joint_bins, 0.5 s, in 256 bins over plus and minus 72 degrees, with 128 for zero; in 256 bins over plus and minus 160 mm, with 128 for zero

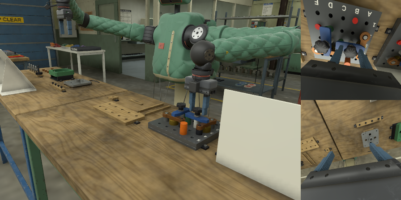R joints 106 48 -85 104 -76 104 -122, 737 -229 362, 0 0 -100, 0 -100 0, 110. L joints 28 92 -32 114 90 -85 -157, 580 626 98, 0 0 -100, 0 100 0, 47. Torso joints 670. Base. Camera 1212 1095 382, -61 -73 -31, -77 64 1

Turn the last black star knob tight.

128 128 128 128 128 128 128 255 128 128 129 128 128 128 179 109 128 128 128 128
